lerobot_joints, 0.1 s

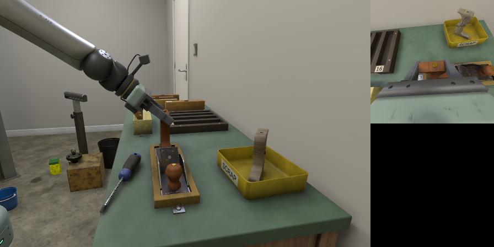R joints -97 27 -66 117 -31 13 70, 522 288 122, 77 0 -64, 1 -100 0, 62. Torso joints 420. Camera 464 -307 287, 17 94 -30, 98 -18 0
{"j1.pos": -96.9, "j2.pos": 26.6, "j3.pos": -66.1, "j4.pos": 117.1, "j5.pos": -31.4, "j6.pos": 12.9, "j7.pos": 70.0, "grip.pos": 57, "t1.pos": 419.6}

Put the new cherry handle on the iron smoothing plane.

{"j1.pos": -96.9, "j2.pos": 26.7, "j3.pos": -66.2, "j4.pos": 117.2, "j5.pos": -31.4, "j6.pos": 12.7, "j7.pos": 70.1, "grip.pos": 77, "t1.pos": 419.5}
